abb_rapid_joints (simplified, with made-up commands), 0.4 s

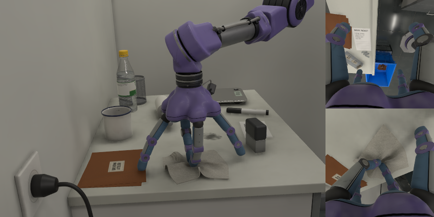R joints 60 8 27 38 -106 -25, 772 -356 21, 1 1 -100, 62 78 1, 0, tips 0 -8 178, 122 0 175, 0 9 178, -121 0 175. L joints 55 0 61 112 158 -158, 737 258 187, 0 0 -100, 0 -100 0, 195, tips 0 110 179, 110 0 179, 0 -110 179, -110 0 179. Camera 1394 99 408, -72 -62 -32, -64 77 -6
T_ROB_R: MoveAbsJ [60.2,7.8,27.4,38.0,-106.0,-25.0], v10, fine, tool0;
T_ROB_R: g_MoveTo 0.0;
T_ROB_R: Set_thumb [0.0,-7.6,178.4];
T_ROB_R: Set_index [121.8,0.0,174.6];
T_ROB_R: Set_middle [-0.1,9.0,178.3];
T_ROB_R: Set_ring [-120.9,0.0,174.9];
T_ROB_L: MoveAbsJ [55.3,0.0,61.1,111.6,157.7,-158.4], v10, fine, tool0;
T_ROB_L: g_MoveTo 195.4;
T_ROB_L: Set_thumb [0.0,109.8,178.8];
T_ROB_L: Set_index [109.9,0.0,178.8];
T_ROB_L: Set_middle [0.0,-109.9,178.8];
T_ROB_L: Set_ring [-109.9,0.0,178.8];

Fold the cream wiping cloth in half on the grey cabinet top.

T_ROB_R: MoveAbsJ [58.5,8.6,36.2,46.6,-112.3,-21.4], v150, fine, tool0;
T_ROB_R: Set_thumb [0.0,1.9,173.1];
T_ROB_R: Set_index [117.4,0.0,176.3];
T_ROB_R: Set_middle [-0.1,-6.1,169.3];
T_ROB_R: Set_ring [-115.9,0.0,176.9];
